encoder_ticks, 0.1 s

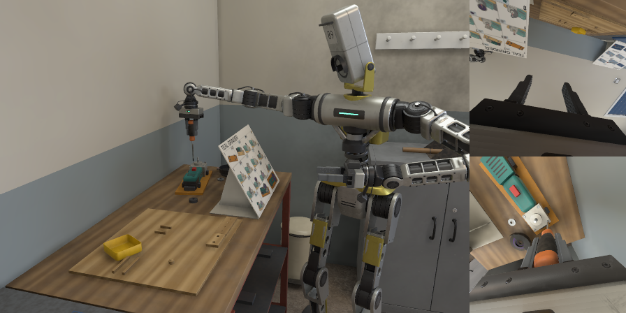R joints 81 100 -70 55 -95 100 -58, 208 -731 214, 1 1 -100, 23 -97 0, 29. L joints 59 63 -89 128 -86 -14 150, 409 46 216, 50 -87 0, 87 50 0, 60. Torso joints 467. Base. Camera 1433 539 584, -74 -61 -27, -63 77 -1
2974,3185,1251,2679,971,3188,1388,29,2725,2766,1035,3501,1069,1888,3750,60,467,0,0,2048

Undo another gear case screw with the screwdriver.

3019,3185,1223,2685,954,3194,1725,0,2724,2766,1035,3501,1068,1888,3752,60,468,0,0,2048
